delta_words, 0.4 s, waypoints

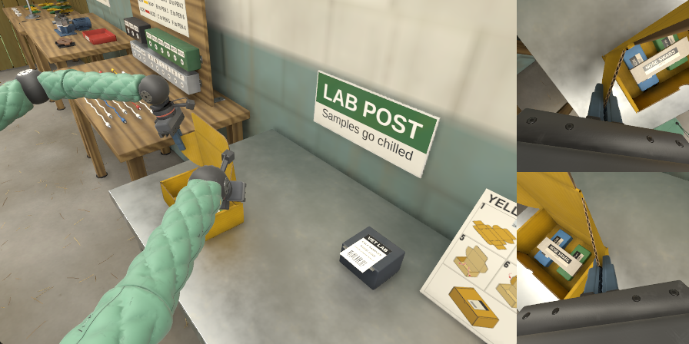R -80 626 758, 16 71 69, 99 -8 -15, 2. L -259 623 1014, 26 96 3, -17 8 -98, 2. Base. Camera 787, -1 59 81, 100 1 0

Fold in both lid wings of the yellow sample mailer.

R left 22 down 5 away 4 tipaway 3 cw 18 tipright 1 close 2 L left 3 down 4 near 21 ccw 18 tipright 3 close 2 B500500500
